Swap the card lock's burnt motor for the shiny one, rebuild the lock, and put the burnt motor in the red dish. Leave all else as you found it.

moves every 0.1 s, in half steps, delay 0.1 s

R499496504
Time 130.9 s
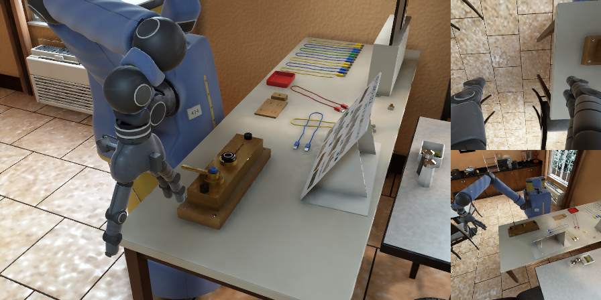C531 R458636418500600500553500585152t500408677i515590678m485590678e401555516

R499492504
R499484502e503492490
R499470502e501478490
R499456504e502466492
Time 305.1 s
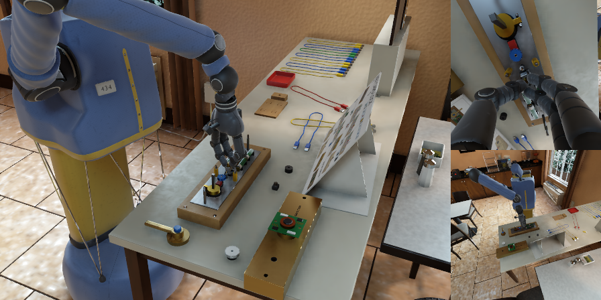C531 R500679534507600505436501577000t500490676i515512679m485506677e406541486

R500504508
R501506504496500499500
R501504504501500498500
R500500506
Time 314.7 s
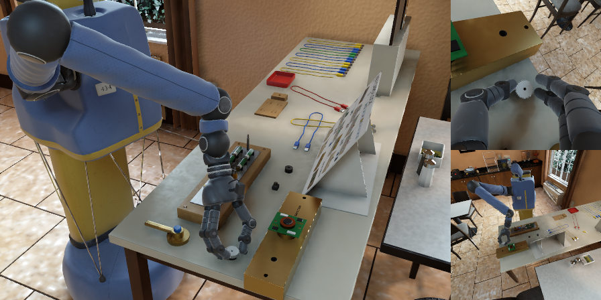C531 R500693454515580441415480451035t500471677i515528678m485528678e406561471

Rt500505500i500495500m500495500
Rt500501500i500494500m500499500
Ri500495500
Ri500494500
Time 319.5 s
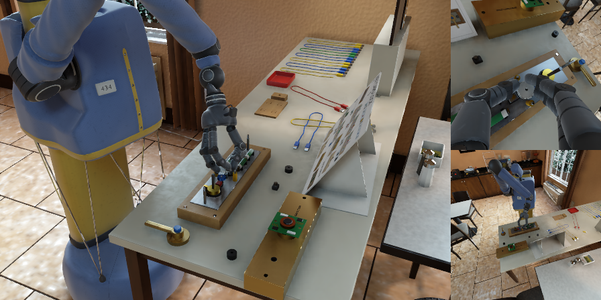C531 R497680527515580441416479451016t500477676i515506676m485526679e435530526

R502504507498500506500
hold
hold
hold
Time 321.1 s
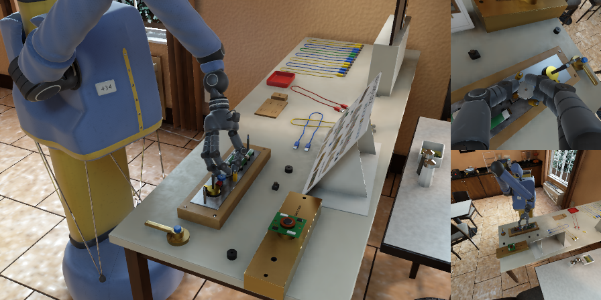C531 R497684528511580441416475451017t500476677i515506676m485525678e439533528

Rt500501500m500499500
Rt500499500i500501500m500501500
Rt500498500i500503500m500503500
Rt500496500i500504500m500504500
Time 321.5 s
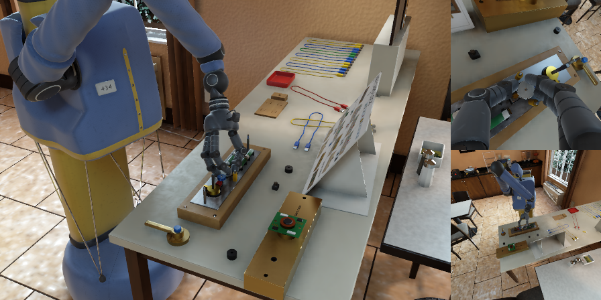C531 R497684528511580441416476451019t500475677i515507676m485526678e439533528

Rt500495500i500508501m500506500
Rt500494500i500518501m500507500
Rt500498500i500517501m500504500
Rt500501500m500499500
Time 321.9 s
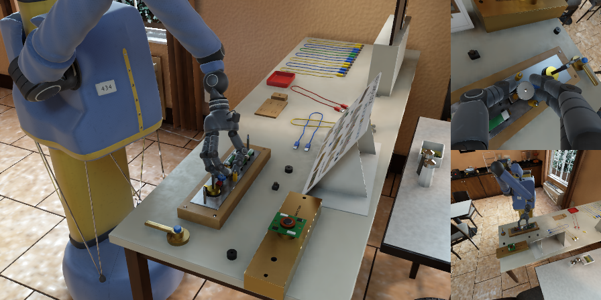C531 R497684527511580441416475451031t500470677i515515677m485531678e439533528

Rm500495500
R501492504
R501478502
R499458502502504501500t500494500i500507501m500505500
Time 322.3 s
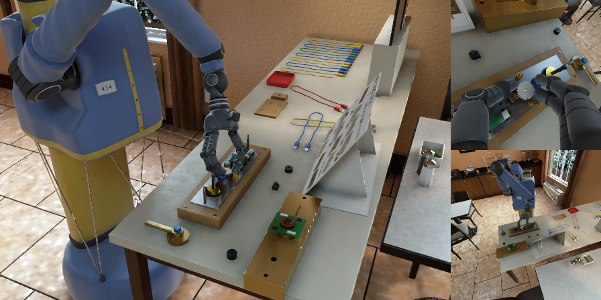C531 R498683528512580441416475451035t500471677i515527678m485529678e439533528

R500438500508514502500t500485500i500515501m500515500e461470492
R507428492514524502500t500478500i500523500m500522500
R525432466520534502500t500478500i500522500m500522500
R538450436525540501500m500514500
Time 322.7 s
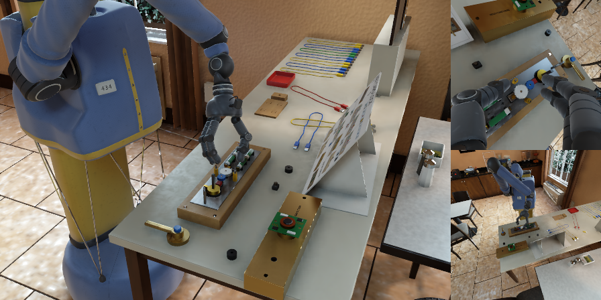C531 R498670526504584446411478460069t500454677i515544678m485545678e431527526

R548474416523540501500
R553490409521538498500e498540439
R553496409520536496500e503542442
R551496409519536493500e503546442
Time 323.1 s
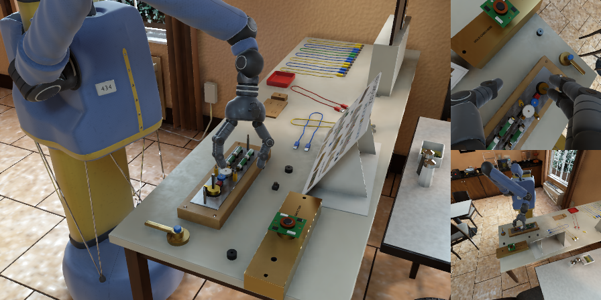C531 R509666508490592463403483484089t500443677i515555678m485555678e426532512

R551496407519534493500e505550443
R551498407517534491500e507552448
R551496407518534489500
R549498408516534488500
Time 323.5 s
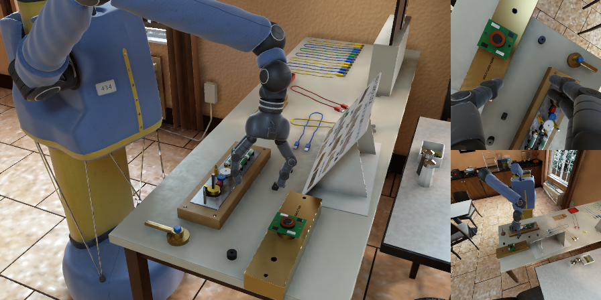C531 R520665488487597480401489509089t500443677i515555678m485555678e427541501

R549496408514534488500
R549500415515534486500
R542508425513534485500
R531520440510530486500
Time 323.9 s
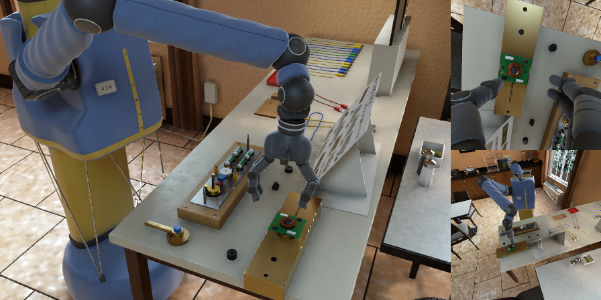C531 R531666468493600496406494533089t500443677i515555678m485555678e429553491

R517530472505518491500
R506530495502506494500
R500518506
hold
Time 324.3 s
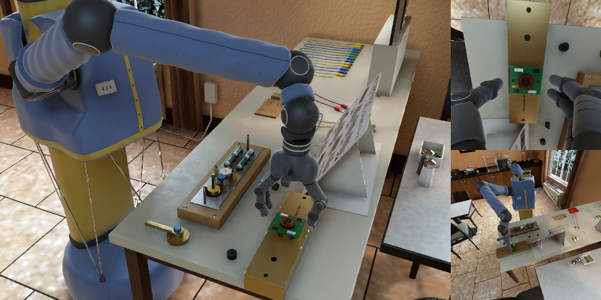C531 R534672462498600501410497543089t500443677i515555678m485555678e428562484

hold
R501510504t500501500i500499500m500499500
R500524506
R500530506t500503500i500498500m500498500
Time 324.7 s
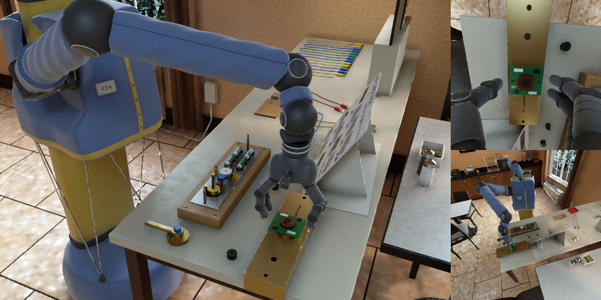C531 R534674462498600501410498543089t500443677i515555678m485555678e428563483

R502524507t500501500i500499500m500499500
R500518506t500503500i500498500m500498500e509514498
R501512504t500501500i500499500m500499500e506510500
R499504502t500503500i500498500m500498500
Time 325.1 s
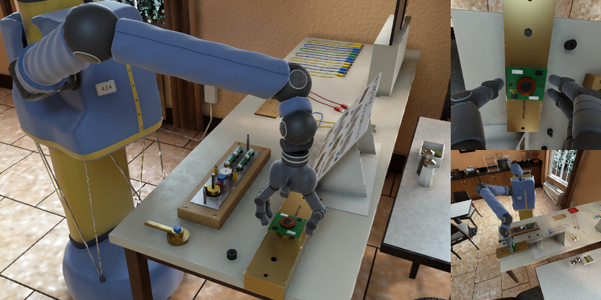C531 R534680463498600501410498543085t500446677i515553678m485554678e429566482

Rt500500499i500499500m500499500
Rt500503500i500496500m500496500
Rt500505500i500495500m500495500
Rm500495500
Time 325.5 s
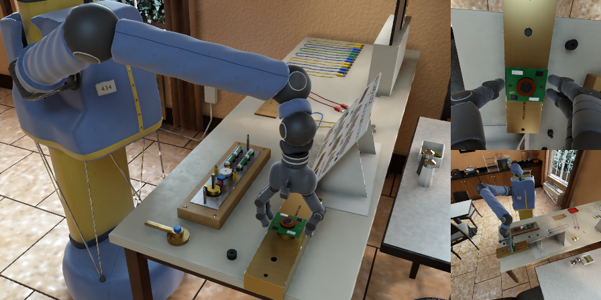C531 R534680463498600501410498543081t500448677i515551678m485551678e429566482

Rt500505500i500495500m500495500
Rt500501500i500499500m500499500
Rt500503500i500498500m500498500
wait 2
R499486504i500497499
R498476506
R493468515
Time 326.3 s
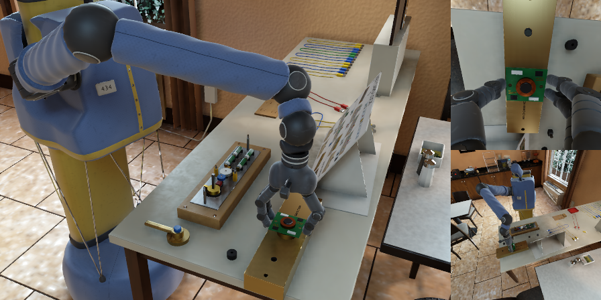C531 R534680463498600501410498543075t500451677i515548678m485548678e428565482

R485470529
R471480554
R457492579
R450496589
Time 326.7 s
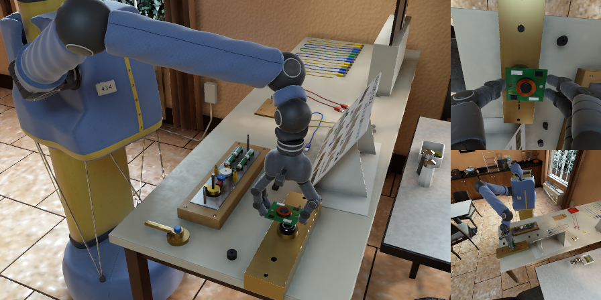C531 R531674469498600501410498543075t500451677i515548678m485548678e424561481

R449496591e464486487
R449498591e469486491
R449498593
R449496591
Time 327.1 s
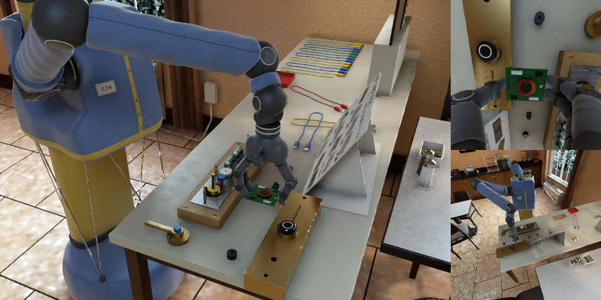C531 R520675488499600500410499543075t500451677i515548678m485548678e415557478

R449498591
R449498593e485494495
R449498591e488492498
R449496591e490496497
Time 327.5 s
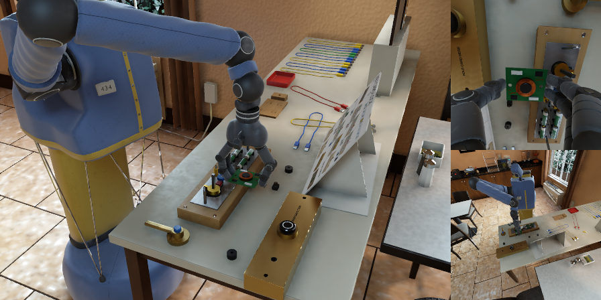C531 R509674508499600500410499543075t500451677i515548678m485548678e410555477

R453498586e494498498
R461502572
R472508552
R485514529
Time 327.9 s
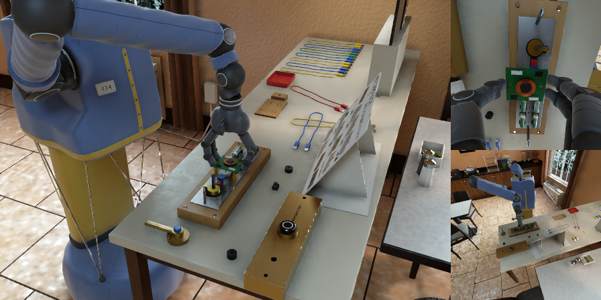C531 R499675525499600500410499543075t500451677i515548678m485548678e408553477

R495518511
R501512504
hold
hold
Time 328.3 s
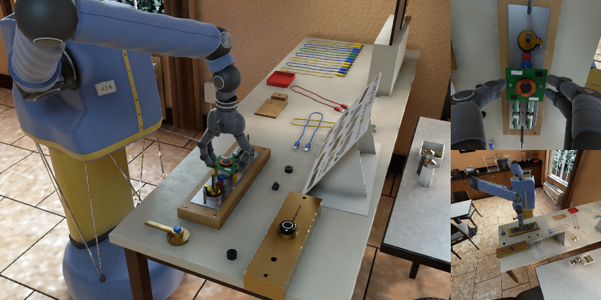C531 R497678528498600501410498543075t500451677i515548678m485548678e409555476

hold
R496500493502500499500t500506499i500496500m500495499
R492502485503500497500t500507499
R492504485503500497500
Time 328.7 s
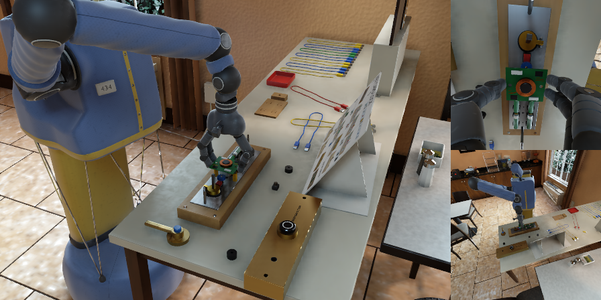C531 R496678527499600502410498543074t500451677i515548678m485548678e408555475

R495504494i500495500
R498506499m500495500
R499506504
hold
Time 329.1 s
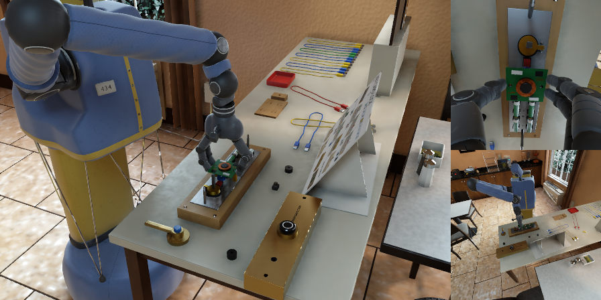C531 R496680526500600503410499543074t500451677i515548678m485548678e406557473

hold
hold
R501494502499502498500
R503488505499504496500
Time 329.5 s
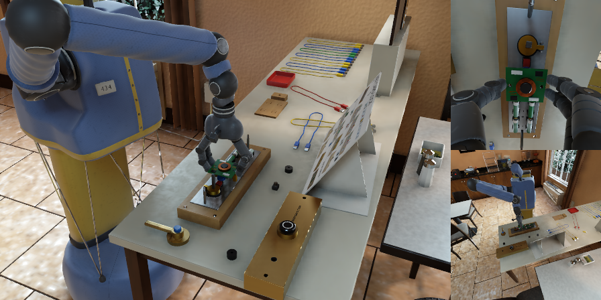C531 R495680526500600503410499543074t500451677i515548678m485548678e406558473

R505488512
R507490517e510492509
R506494514e510494509
hold
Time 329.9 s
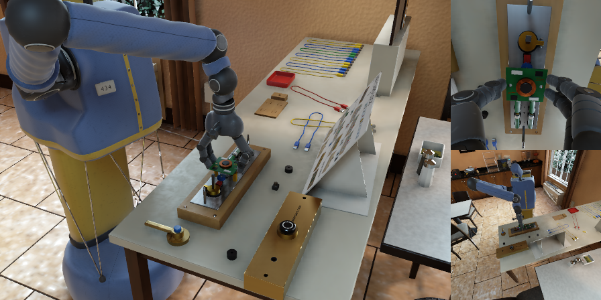C531 R497678528502600503410500545074t500451677i515548678m485548678e406556473

hold
hold
R495498494499498504500
R493500488496498505500
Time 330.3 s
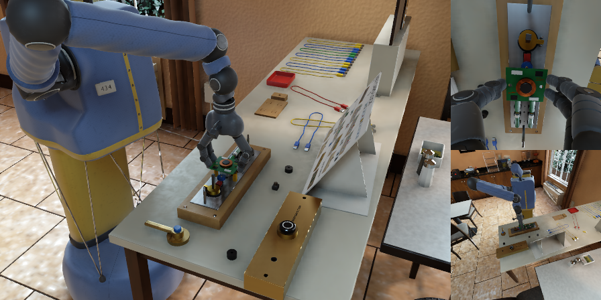C531 R497678528501600503410500544074t500451677i515548678m485548678e406556474

R495502490497498503500
R497506497
R499506502
R499504504499500502500
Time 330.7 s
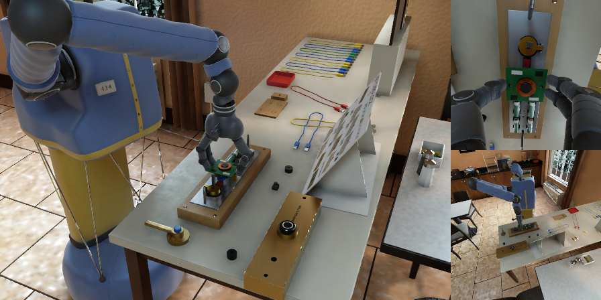C531 R496680525499600501410499543074t500451677i515548678m485548678e406556474

hold
hold
hold
R501494502498500501500
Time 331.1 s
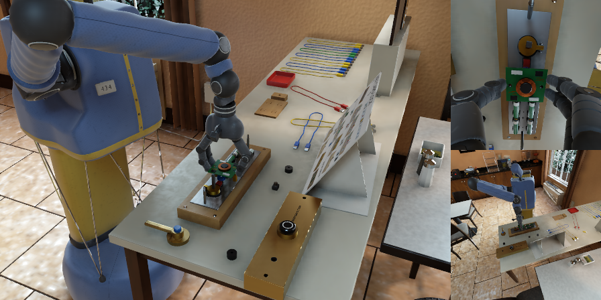C531 R496680526498600501410498543074t500451677i515548678m485548678e407556474

R503490505495500503500
R504490514
R507490519
R505492512
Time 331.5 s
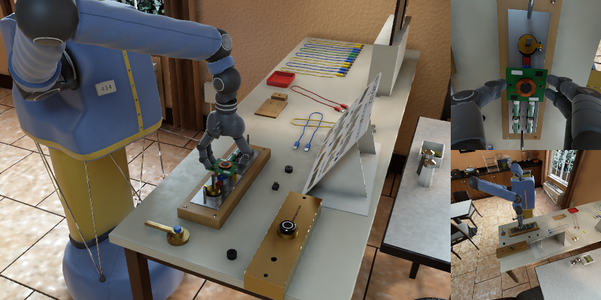C531 R496679527497600499410498543074t500451677i515548678m485548678e409555476

hold
hold
R497498495502500499500
R495500488
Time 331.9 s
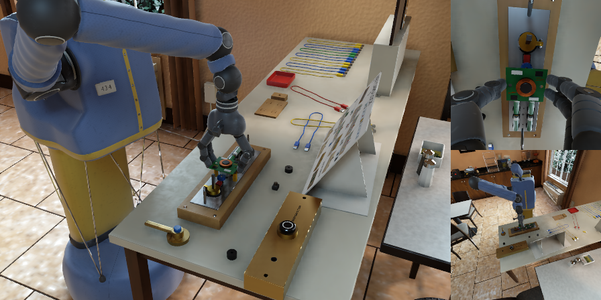C531 R496678528497600499410498543074t500451677i515548678m485548678e410554477

R495504490502498499500
R497506497
R499504502
R501504504
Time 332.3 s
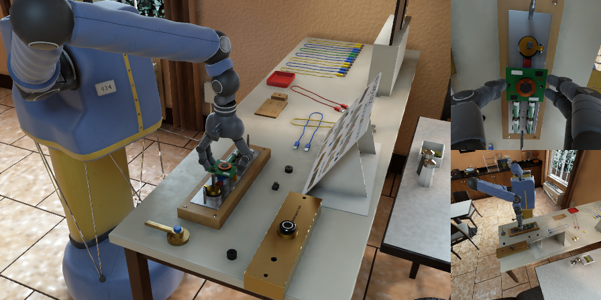C531 R496680525498600501410498543074t500451677i515548678m485548678e407556475

hold
hold
hold
R499494504498500501500
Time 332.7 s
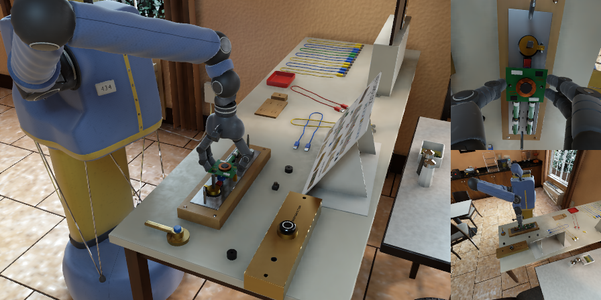C531 R496680526498600501410498543074t500451677i515548678m485548678e408556475

R501490504495502503500
R505488512
R507490517
R505494512
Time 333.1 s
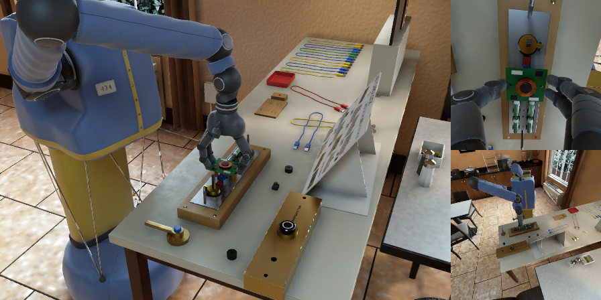C531 R496679527497600499410498543074t500451677i515548678m485548678e410555477

hold
hold
R498500499502498499500
R495504496505498497500
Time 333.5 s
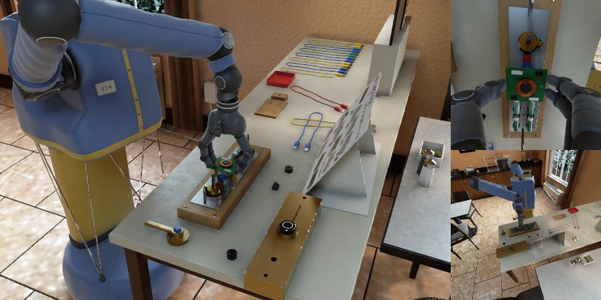C531 R497679528497600499410498543074t500451677i515548678m485548678e410555477

R495508496
R498506499
R501502504
hold
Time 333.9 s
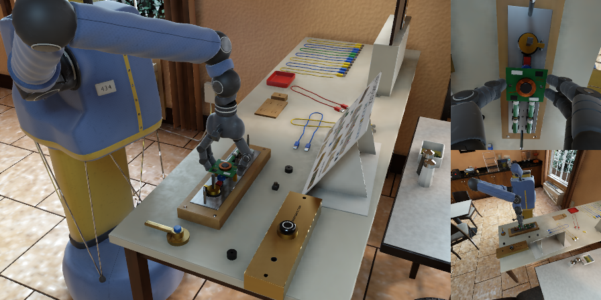C531 R496680527498600501410498543074t500451677i515548678m485548678e409557475

hold
R499498502
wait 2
R501504502
R499510502e504504499
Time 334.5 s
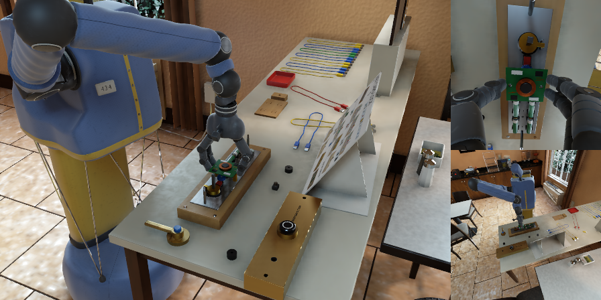C531 R496681527498600501410498543074t500451677i515548678m485548678e409557475

hold
hold
hold
Rt500505500i500496500m500496500
R501498502t500502500i500499500m500499500
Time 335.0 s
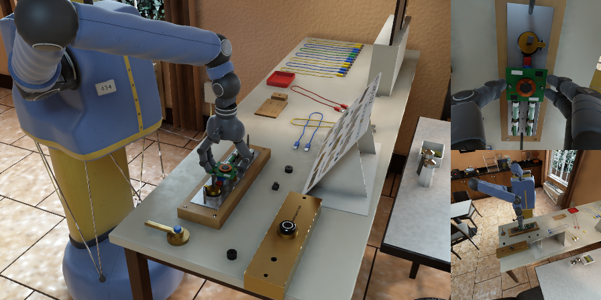C531 R496682527498600501410498543074t500451677i515548678m485548678e409557475

Rt500499500i500501500m500501500
Rt500498500i500502500m500502500
Rt500497500i500503500m500503500
Rt500496500i500504500m500505500
Rt500496500m500504500
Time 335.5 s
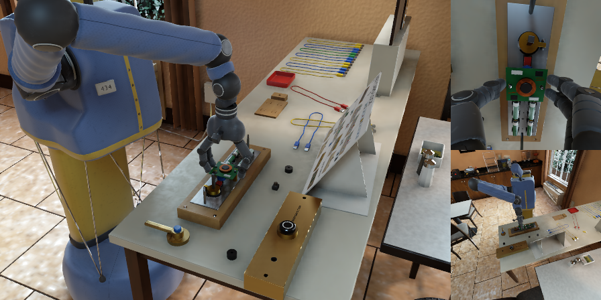C531 R496682527498600501410498543079t500449677i515550678m485551678e409557475

Rm500502500
R499496504
R499482504
R499464502t500496500i500505500m500504500
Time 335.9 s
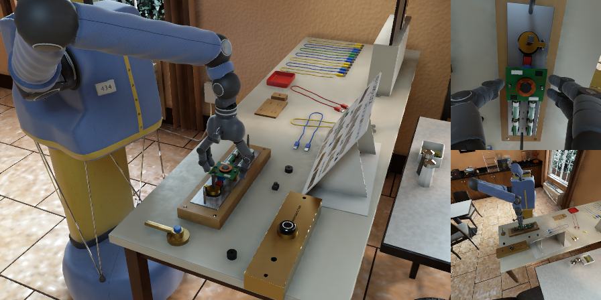C531 R496682527498600501410498543085t500446677i515553678m485553678e409557475

R499448502t500488500i500512500m500511500
R502440501t500489500
R510430486498500499500
R523428467e482466518
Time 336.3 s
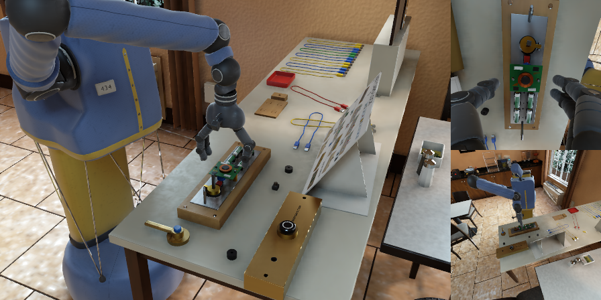C531 R496671526498600501409498542105t500435677i515563678m485563678e406552476

R536452442e494480513
R547482422e507500504
R551498413e517512499
R552498411e521514500
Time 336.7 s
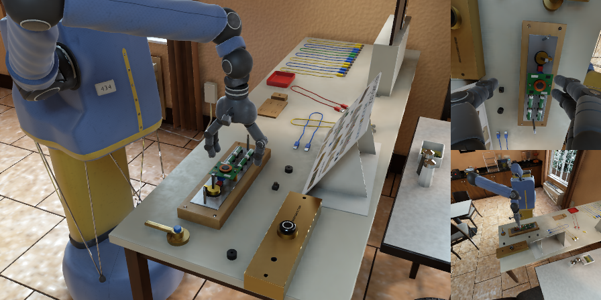C531 R505662512498600501409498542108t500434677i515564678m485564678e404548479

R551498413e524514503
R551500413e528514504
R551498413497502497500e533514508
R551498415
